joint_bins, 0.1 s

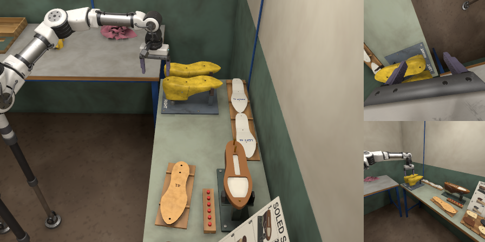R joints -59 114 99 71 -115 -90 91, 800 240 240, 0 0 -100, -98 19 0, 93. Torso joints 626. Base. Camera 865 -969 1041, 3 74 -67, 100 -4 0

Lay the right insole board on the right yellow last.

129 128 128 127 128 128 128 216 128 130 128 128
